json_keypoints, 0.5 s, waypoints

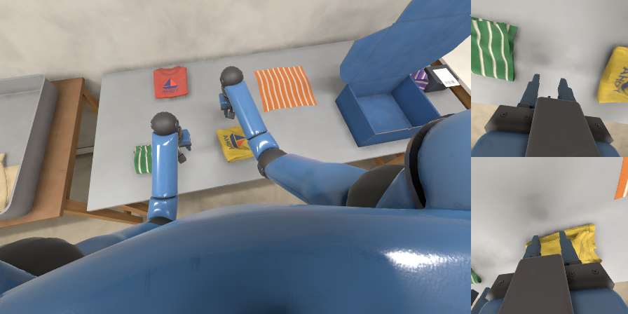R 602 -100 892, 10 0 -99, -2 -100 0, 40. L 473 131 890, 14 0 -99, 0 -100 0, 40. Base. Camera 89 -12 1594, 39 -8 -92, -20 -98 0
{"right": {"points": [590.0, -99.8, 1011.1, 603.0, -70.1, 891.7, 601.9, -129.8, 891.7]}, "left": {"points": [455.8, 130.3, 1009.2, 472.8, 100.9, 890.3, 472.7, 160.5, 890.5]}, "base": [0.0, 0.0, 0.000]}

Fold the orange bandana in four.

{"right": {"points": [589.8, -99.9, 1011.1, 602.8, -70.3, 891.8, 601.7, -129.9, 891.8]}, "left": {"points": [455.6, 130.1, 1009.4, 472.6, 100.8, 890.5, 472.5, 160.3, 890.7]}, "base": [24.5, -151.8, 0.000]}
